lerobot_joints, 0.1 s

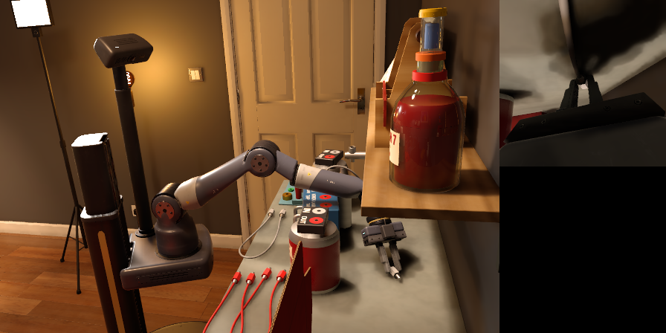R joints 22 68 35 -41 65 -100, 664 -393 22, 2 -65 -76, 100 3 0, 20. Torso joints 398. Base. Camera 171 -1407 733, 11 94 -34, 99 -14 -8
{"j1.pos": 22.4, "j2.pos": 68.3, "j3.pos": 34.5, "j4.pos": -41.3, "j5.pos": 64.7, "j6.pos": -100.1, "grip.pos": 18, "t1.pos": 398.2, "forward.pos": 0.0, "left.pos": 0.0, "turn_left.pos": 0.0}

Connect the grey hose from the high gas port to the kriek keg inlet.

{"j1.pos": 22.1, "j2.pos": 65.6, "j3.pos": 35.5, "j4.pos": -40.2, "j5.pos": 65.0, "j6.pos": -100.2, "grip.pos": 0, "t1.pos": 398.3, "forward.pos": 0.0, "left.pos": 0.0, "turn_left.pos": 0.0}
